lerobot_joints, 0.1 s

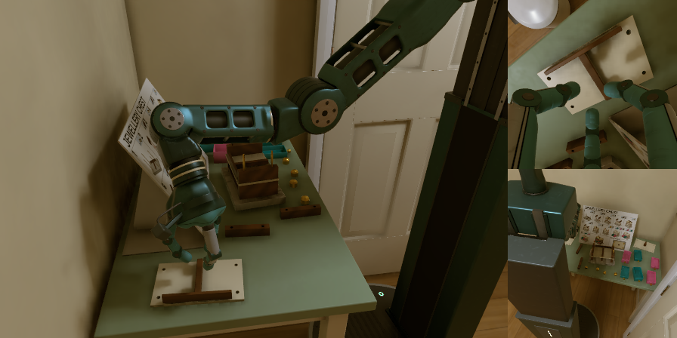R joints -6 44 53 40 -106 82, 578 116 870, 0 0 -100, 37 -93 0, 34, tips 0 -26 152, 22 13 152, -21 12 152. Torso joints 691. Base. Camera 592 627 1331, -19 -85 -49, -97 23 -1
{"j1.pos": -5.5, "j2.pos": 43.9, "j3.pos": 52.9, "j4.pos": 39.7, "j5.pos": -105.5, "j6.pos": 82.1, "grip.pos": 23, "thumb_x.pos": 0.0, "thumb_y.pos": -25.7, "thumb_z.pos": 152.3, "index_x.pos": 21.7, "index_y.pos": 12.5, "index_z.pos": 152.4, "middle_x.pos": -21.5, "middle_y.pos": 12.4, "middle_z.pos": 151.9, "t1.pos": 691.1, "forward.pos": 0.0, "left.pos": 0.0, "turn_left.pos": 0.0}

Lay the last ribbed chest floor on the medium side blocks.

{"j1.pos": -5.5, "j2.pos": 43.9, "j3.pos": 55.0, "j4.pos": 40.1, "j5.pos": -107.0, "j6.pos": 83.4, "grip.pos": 23, "thumb_x.pos": 0.0, "thumb_y.pos": -24.9, "thumb_z.pos": 152.3, "index_x.pos": 21.2, "index_y.pos": 12.2, "index_z.pos": 152.3, "middle_x.pos": -21.4, "middle_y.pos": 12.8, "middle_z.pos": 151.9, "t1.pos": 674.3, "forward.pos": 0.0, "left.pos": 0.0, "turn_left.pos": 0.0}
